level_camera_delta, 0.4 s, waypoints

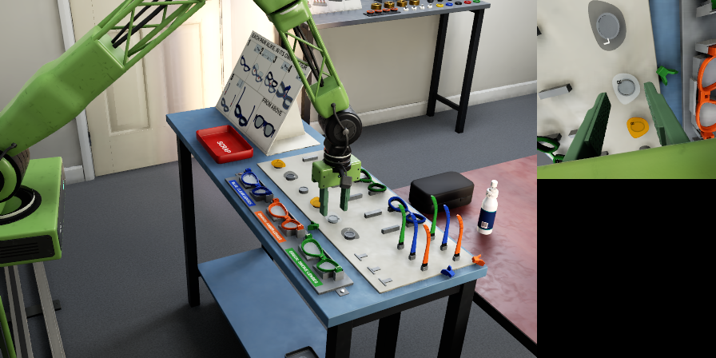R 169 820 1312, 0 100 0, -91 0 -42, 47. Base. Camera 1705, 0 49 87, 100 -1 0

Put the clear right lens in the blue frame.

R500520500500500500500 B500501500
